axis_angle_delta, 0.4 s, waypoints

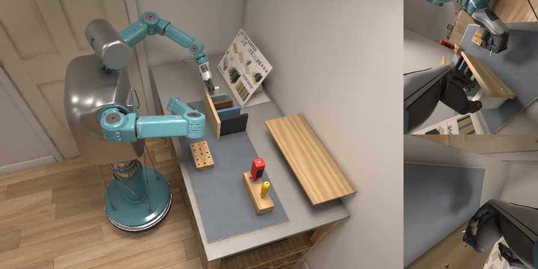R 454 44 79, 78 -13 -62, -12 93 -35, 0, tips 18 38 106, 19 53 107, 6 44 67. L 556 162 162, 31 1 -95, -1 100 1, 36, tips 15 -22 124, 21 -72 125, 4 -73 125. Base. Camera 198 -1000 1219, 16 61 -78, 97 -26 0

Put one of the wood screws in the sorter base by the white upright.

right position: 1.5 7.4 -0.4; rotation: -0.43 -0.74 0.52 25.6; thumb: 0.0 0.1 -0.1; index: 0.0 -0.2 -0.1; middle: 0.0 0.0 0.0
left position: 0.0 0.0 0.0; gripper: 3.6; thumb: 0.0 0.0 0.0; index: 0.0 0.0 0.0; middle: 0.0 0.0 0.0
base: 0.0 0.0 0.0
